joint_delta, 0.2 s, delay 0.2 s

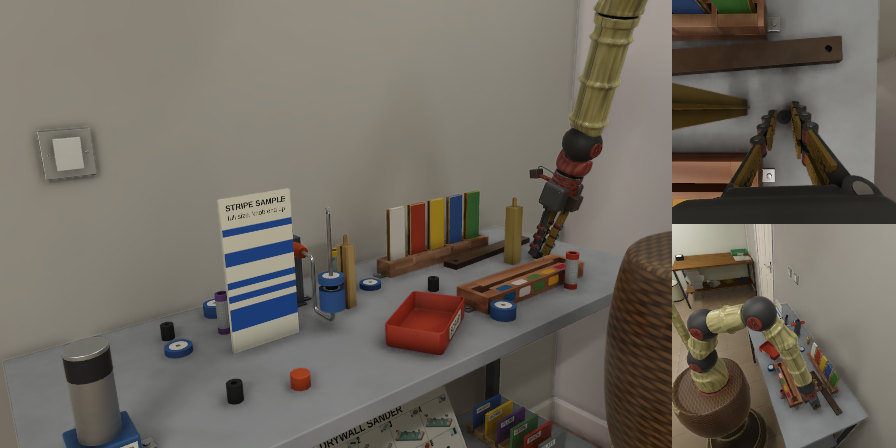R joints 39 21 38 99 -113 -11 -98, 506 -314 28, 33 -3 -94, -9 -100 0, 23. Torso joints 293. Camera -116 905 442, 72 -64 -25, -67 -74 -4

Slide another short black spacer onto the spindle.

R505483444563458494538495
